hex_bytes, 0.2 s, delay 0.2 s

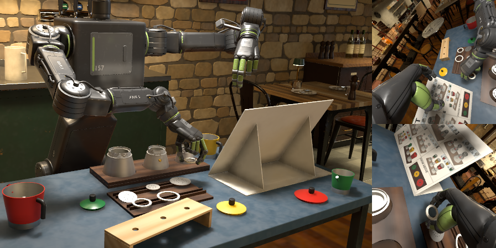R 44 493 1421, 5 100 -2, 97 -5 -23, 39, tips 15 19 124, 24 73 126, 6 73 126, -10 41 64, -21 39 58. L 183 235 1459, -1 100 1, 20 -1 98, 63, tips 15 -7 125, 24 -86 125, 7 -86 125, -10 -40 66, -22 -39 60. Base. Camera 567, 2 26 97, 100 -6 0

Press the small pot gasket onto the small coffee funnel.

A397CA78A80080E5BCA1D80080080080080080080080080080080080080080080080080080080080080056F800800800800800800800800800800800800800800800800800800
